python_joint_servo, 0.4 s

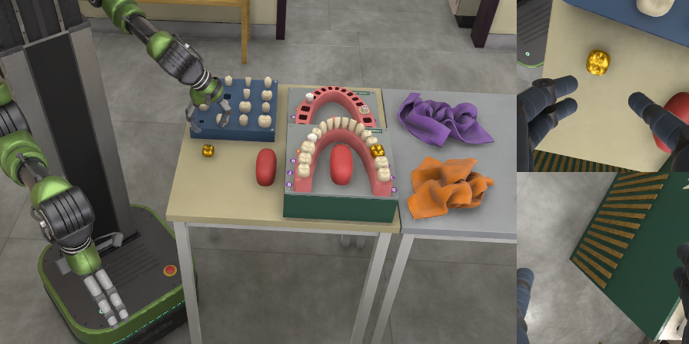R joints 0 16 88 0 -112 0, 617 -221 162, 53 0 -85, 85 0 53, 126, tips 0 -75 146, 12 74 147, -12 74 147. L joints 2 -41 127 -37 -67 -112, 234 287 104, 0 0 -100, 48 87 0, 47, tips 0 33 146, 12 -31 147, -12 -31 147. Torso joints 767. Base. Camera 1276 -369 1153, -55 44 -71, 62 79 1
right.servo_j([0.001, 0.273, 1.534, 0.001, -1.950, -0.002])
right.gripper.move(0.126)
right.move_thumb(0.000, -0.075, 0.146)
right.move_index(0.012, 0.074, 0.147)
right.move_middle(-0.012, 0.074, 0.147)
left.servo_j([0.029, -0.723, 2.218, -0.646, -1.174, -1.947])
left.gripper.move(0.047)
left.move_thumb(0.000, 0.033, 0.146)
left.move_index(0.012, -0.031, 0.147)
left.move_middle(-0.012, -0.031, 0.147)
torso.move(0.767)
base.move(0.000, 0.000, 0.000)

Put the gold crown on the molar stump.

left.servo_j([0.019, -0.710, 2.048, -0.688, -1.049, -1.844])
left.move_middle(-0.012, -0.032, 0.147)
